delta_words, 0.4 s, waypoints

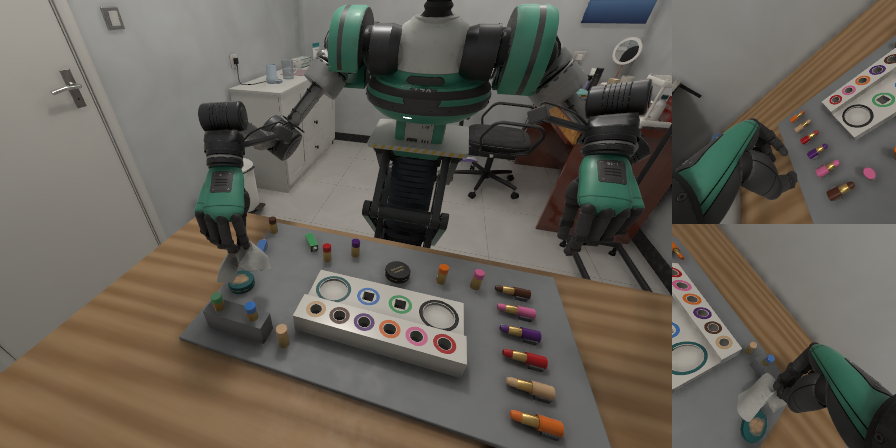R -172 352 427, 0 100 1, 4 1 -100, 0, tips 11 42 123, 21 46 124, 4 51 126, -12 47 122, -28 49 110. L 377 316 389, 0 100 1, 31 -1 95, 15, tips 15 -26 124, 15 -68 126, 6 -44 75, -10 -40 66, -22 -39 60. Base. Camera 1292, 0 59 81, 100 0 0

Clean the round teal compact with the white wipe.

R left 5 down 1 near 1 cw 1t509536479i497479488m501487493r500501500l500501500 L right 0 close 1t500500500i501500499m500500500r500500500l500499500 B500500500
